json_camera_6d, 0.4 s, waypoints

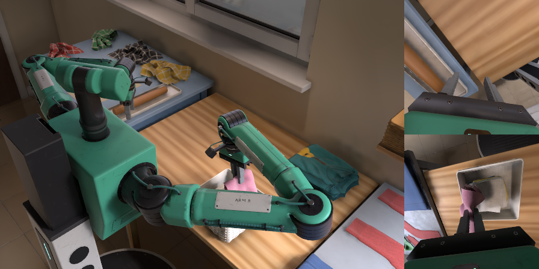R 120 145 1293, 13 86 50, -67 -29 68, 11. L -307 -97 1683, 0 79 62, -4 62 -79, 60. Base. Camera 1114, 0 -78 -62
{"right": {"position": [0.120, 0.145, 1.293], "rotation": [-0.730, 0.421, -0.538, -0.670, -0.292, 0.682], "gripper": 0.011}, "left": {"position": [-0.307, -0.097, 1.683], "rotation": [0.999, 0.025, -0.036, -0.043, 0.617, -0.786], "gripper": 0.060}, "base": [0.000, 0.000, 0.000]}

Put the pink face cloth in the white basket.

{"right": {"position": [0.087, 0.162, 1.350], "rotation": [-0.728, 0.426, -0.538, -0.655, -0.199, 0.729], "gripper": 0.006}, "left": {"position": [-0.308, -0.097, 1.684], "rotation": [0.999, 0.024, -0.036, -0.043, 0.617, -0.786], "gripper": 0.060}, "base": [0.000, 0.000, 0.000]}
